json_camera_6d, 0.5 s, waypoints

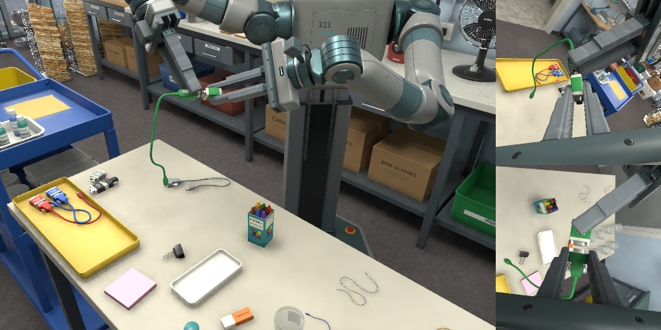R -113 -151 814, 46 89 0, 37 -19 -91, 30. L -66 -146 834, -91 17 37, -12 -98 16, 15. Camera 680, 0 -84 -54
{"right": {"position": [-0.113, -0.151, 0.814], "rotation": [0.809, -0.417, 0.414, 0.369, -0.187, -0.910], "gripper": 0.030}, "left": {"position": [-0.066, -0.146, 0.834], "rotation": [-0.395, -0.100, -0.913, -0.122, -0.980, 0.160], "gripper": 0.015}}

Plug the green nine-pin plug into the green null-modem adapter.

{"right": {"position": [-0.102, -0.153, 0.822], "rotation": [0.809, -0.417, 0.414, 0.370, -0.185, -0.910], "gripper": 0.001}, "left": {"position": [-0.071, -0.146, 0.832], "rotation": [-0.399, -0.105, -0.911, -0.120, -0.979, 0.165], "gripper": 0.000}}
